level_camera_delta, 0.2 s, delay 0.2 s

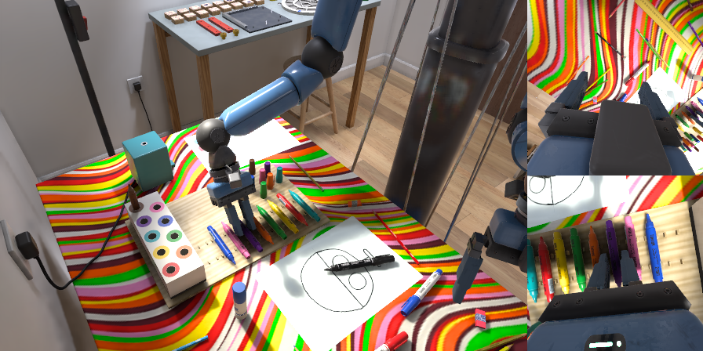R -43 688 577, 30 84 -46, -84 0 -54, 23. L 314 462 256, -15 94 -31, -91 0 42, 94. Base. Camera 711, 0 67 74, 100 0 0

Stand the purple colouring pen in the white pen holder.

R500500500500500500477 L500500500 B500500500
